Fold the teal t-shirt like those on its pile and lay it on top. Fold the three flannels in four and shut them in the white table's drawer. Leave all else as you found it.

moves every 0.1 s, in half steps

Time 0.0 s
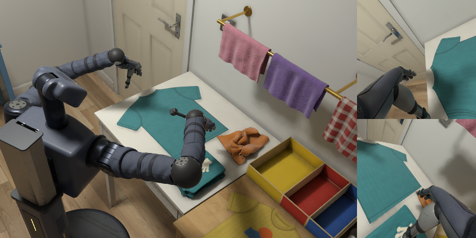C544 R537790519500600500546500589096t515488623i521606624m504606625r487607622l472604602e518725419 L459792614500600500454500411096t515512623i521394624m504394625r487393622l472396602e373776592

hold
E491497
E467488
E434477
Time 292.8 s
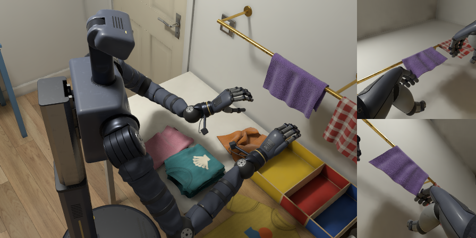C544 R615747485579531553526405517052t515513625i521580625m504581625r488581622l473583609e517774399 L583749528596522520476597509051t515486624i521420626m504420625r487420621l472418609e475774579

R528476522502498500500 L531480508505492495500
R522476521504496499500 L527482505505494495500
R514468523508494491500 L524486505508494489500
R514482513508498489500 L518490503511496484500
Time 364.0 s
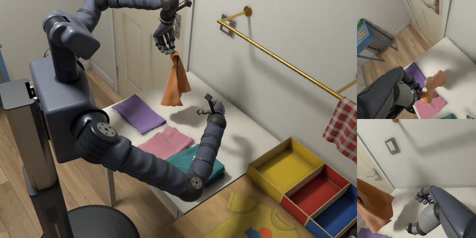C544 R544775547448557564578500563065t515507624i521586626m504586625r487587621l472589609e523752425 L504729587532587462556450433000t511464625i521451625m504450626r487454622l472451609e428686609

hold
hold
hold
hold
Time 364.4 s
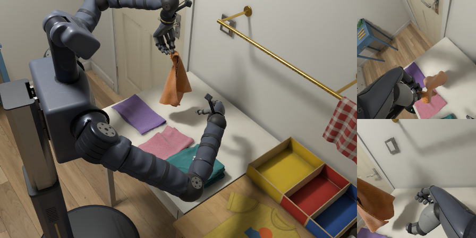C544 R544775547448557564578500563065t515507624i521586626m504586625r487587621l472589609e523752425 L504729587532587462556450433000t511464625i521451625m504450626r487454622l472451609e428686609

hold
hold
hold
hold
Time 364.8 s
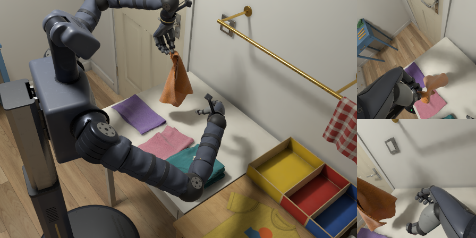C544 R544775547448557564578500563065t515507624i521586626m504586625r487587621l472589609e523752425 L504729587532587462556450433000t511464625i521451625m504450626r487454622l472451609e428686609

hold
hold
hold
hold
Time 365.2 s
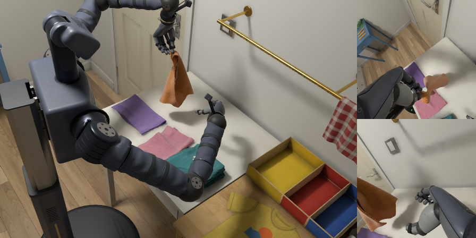C544 R544775547448557564578500563065t515507624i521586626m504586625r487587621l472589609e523752425 L504729587532587462556450433000t511464625i521451625m504450626r487454622l472451609e428686609

hold
hold
hold
hold
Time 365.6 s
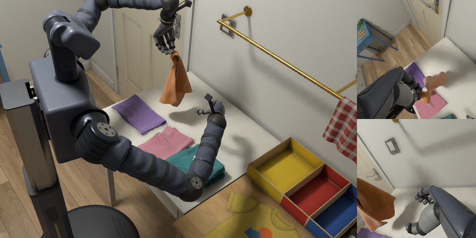C544 R544775547448557564578500563065t515507624i521586626m504586625r487587621l472589609e523752425 L504729587532587462556450433000t511464625i521451625m504450626r487454622l472451609e428686609

hold
hold
hold
hold
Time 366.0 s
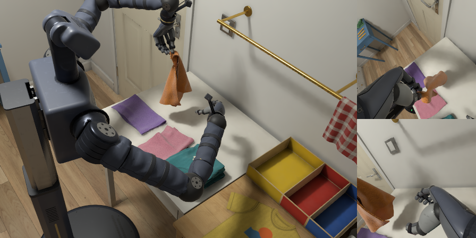C544 R544775547448557564578500563065t515507624i521586626m504586625r487587621l472589609e523752425 L504729587532587462556450433000t511464625i521451625m504450626r487454622l472451609e428686609

hold
hold
hold
hold
R490504510502492504500t500503500i500498500m500497500r500497500
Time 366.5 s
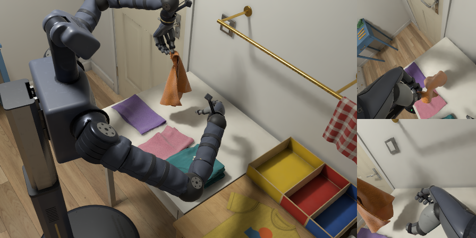C544 R544775547448557564578500563065t515507624i521586626m504586625r487587621l472589609e523752425 L504729587532587462556450433000t511464625i521451625m504450626r487454622l472451609e428686609

R481508521505482506500t500505500i500496500m500495500r500495500l500497500
R478508526506480509500t500505500i500496500m500495500r500495500
R478508526506480509500t500501500i500500499m500499500l500496500
R476508525507480507500t500508500i500496500m500498500
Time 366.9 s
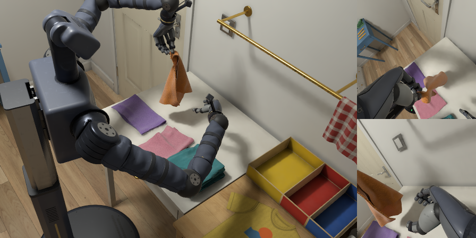C544 R539776552437551558568501573056t515511624i521583625m504582625r487581621l473585610e521756433 L504729587532587462556450433000t511464625i521451625m504450626r487454622l472451609e428686609

R476508525507480507500t500502500i500497500
R477510523508482510500t500506499i500496500m500497499
R475510522508482510500t500498500i500499500m500499500
R475510522507480507500i500501500
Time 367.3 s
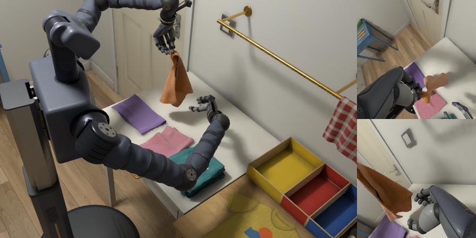C544 R533778557425544550556501583048t515516624i521579625m504579625r487581621l473584610e518760442 L504729587532587462556450433000t511464625i521451625m504450626r487454622l472451609e428686609

R475510522507480507500i500501500m500501500
R476512520506480509500
R476512520504482508500
R475510519504490505500
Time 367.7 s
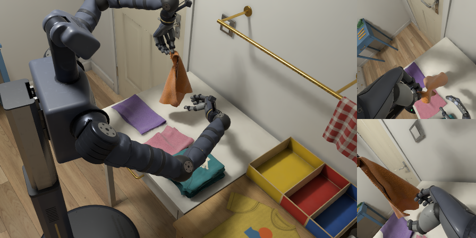C544 R528780561416537541544500590052t515514624i521580625m504580625r487581621l473584610e515761453 L504729587532587462556450433000t511464625i521451625m504450626r487454622l472451609e428686609

R473510518
R473510515
R471510514
R471512514e496506502
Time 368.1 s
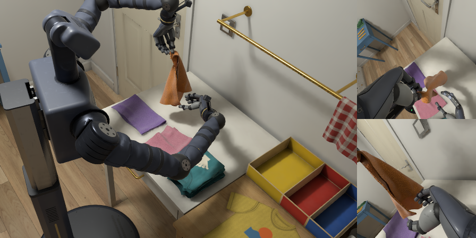C544 R522782564415536540542500591052t515514624i521580625m504580625r487581621l473584610e513763455 L504729587532587462556450433000t511464625i521451625m504450626r487454622l472451609e428686609

R471512514
R471512514
R469514513
R469512510
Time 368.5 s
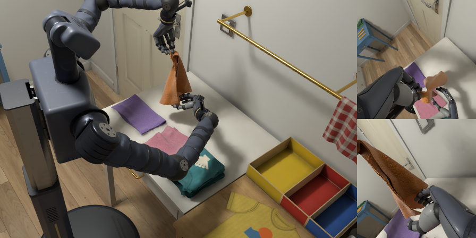C544 R515785568415536540543500591052t515514624i521580625m504580625r487581621l473584610e511765455 L504729587532587462556450433000t511464625i521451625m504450626r487454622l472451609e428686609

R470512509
R482508505
hold
hold
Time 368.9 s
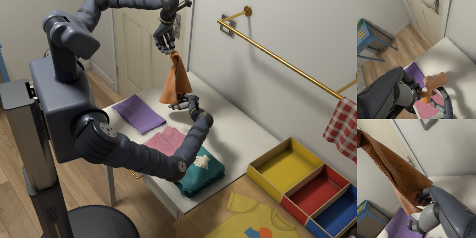C544 R511787569415536540543500590052t515514624i521580625m504580625r487581621l473584610e510766455 L504729587532587462556450433000t511464625i521451625m504450626r487454622l472451609e428686609

hold
hold
hold
R501500498
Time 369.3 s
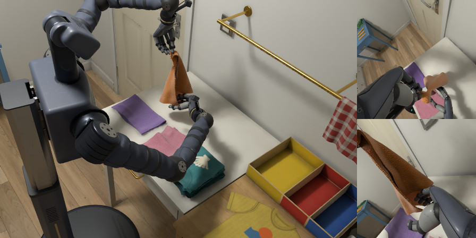C544 R511787569415536540543500590052t515514624i521580625m504580625r487581621l473584610e510766455 L504729587532587462556450433000t511464625i521451625m504450626r487454622l472451609e428686609

hold
hold
R500500500
hold
Rt500504500i500496500m500496500r500496500l500498500
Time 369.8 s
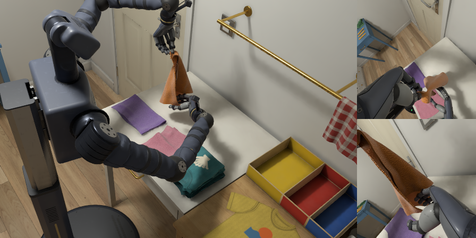C544 R511787569415536540543500590052t515514624i521580625m504580625r487581621l473583610e510766455 L504729587532587462556450433000t511464625i521451625m504450626r487454622l472451609e428686609

Rt500505500i500495500m500495500r500495500l500497500
Rt500505500i500495500r500495500
Rt500504500i500495500m500496500r500495500l500497499
Rt500504500i500495500m500496500r500495500
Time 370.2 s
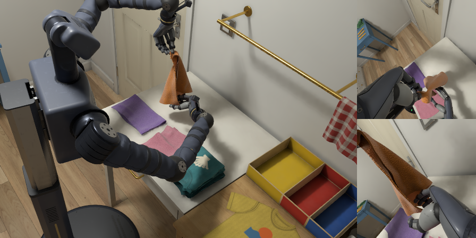C544 R511787569415536540543500590041t515519624i521574625m504575625r487575621l473580609e510766455 L504729587532587462556450433000t511464625i521451625m504450626r487454622l472451609e428686609

Rt500504500i500495500m500496500r500495500l500496500
Rt500504500i500495500m500496500r500495500l500494500
Rt500504500i500496500m500496500r500495500l500494500
Rt500504500i500495500m500496500r500495500l500495500
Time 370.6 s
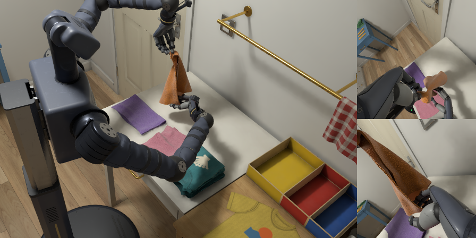C544 R511787569415536540543500590030t516524625i521568625m504570625r487568621l473573609e510766455 L504729587532587462556450433000t511464625i521451625m504450626r487454622l472451609e428686609

Rt499504500i500495500m500496500r500495500l500495500
Rt499505500i500495500m500496500r500495500l500495500
Rt500505500i500495500m500496500r500495500l500495500
Rt500505500i500495500m500496500r500495500l500495500
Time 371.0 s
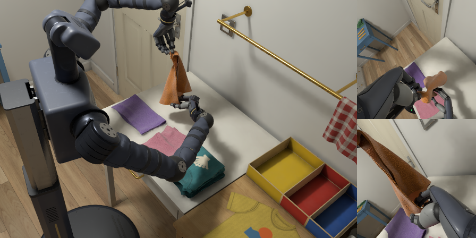C544 R511787569415536540543500590017t515530625i521561625m504564625r487561621l472566609e510766455 L504729587532587462556450433000t511464625i521451625m504450626r487454622l472451609e428686609

Rt500505500i500495500m500496500r500495500l500495500
Rt500505500i500495500m500496500r500495500l500495500
Rt500505500i500495500m500496500r500495500l500495500
Rt500505500i500495500m500495500r500495500l500495500
